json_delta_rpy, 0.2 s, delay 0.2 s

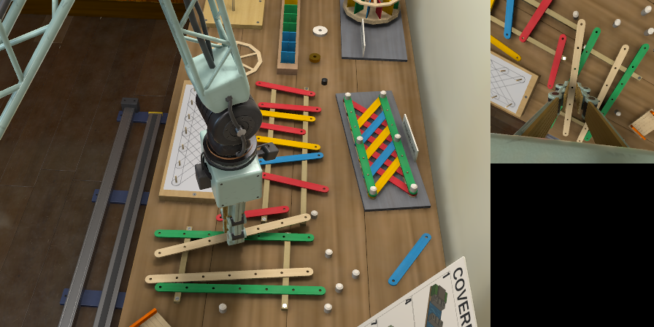R 462 414 44, 0 7 -100, 35 -93 -7, 17. Camera 555 -377 1079, -6 68 -73, 100 8 0

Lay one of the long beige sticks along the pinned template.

{"arm": {"position": {"x": -5.9, "y": 29.9, "z": 15.4}, "rotation": {"roll": -0.3, "pitch": -0.3, "yaw": 8.3}, "grip": 0.09}}
